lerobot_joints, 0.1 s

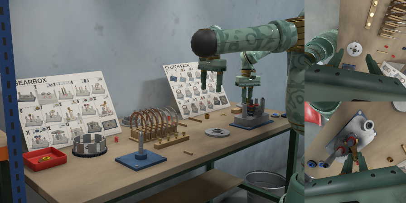R joints 91 22 -106 104 107 -88 139, 408 -56 111, -1 1 -100, 49 87 0, 17. L joints 86 64 -81 128 123 -113 9, 377 267 217, 1 0 -100, 100 -2 1, 67. Torso joints 357. Base. Camera -477 1364 466, 72 -65 -22, -67 -74 0
{"right_j1.pos": 90.9, "right_j2.pos": 21.5, "right_j3.pos": -105.8, "right_j4.pos": 104.2, "right_j5.pos": 107.3, "right_j6.pos": -87.6, "right_j7.pos": 139.4, "right_grip.pos": 15, "left_j1.pos": 85.7, "left_j2.pos": 64.1, "left_j3.pos": -80.6, "left_j4.pos": 127.5, "left_j5.pos": 123.5, "left_j6.pos": -113.5, "left_j7.pos": 9.3, "left_grip.pos": 61, "t1.pos": 357.3, "forward.pos": 0.0, "left.pos": 0.0, "turn_left.pos": 0.0}

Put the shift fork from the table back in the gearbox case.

{"right_j1.pos": 90.2, "right_j2.pos": 21.6, "right_j3.pos": -106.0, "right_j4.pos": 104.1, "right_j5.pos": 106.2, "right_j6.pos": -87.1, "right_j7.pos": 139.2, "right_grip.pos": 0, "left_j1.pos": 85.7, "left_j2.pos": 64.1, "left_j3.pos": -80.6, "left_j4.pos": 127.5, "left_j5.pos": 123.5, "left_j6.pos": -113.5, "left_j7.pos": 9.3, "left_grip.pos": 61, "t1.pos": 357.4, "forward.pos": 0.0, "left.pos": 0.0, "turn_left.pos": 0.0}
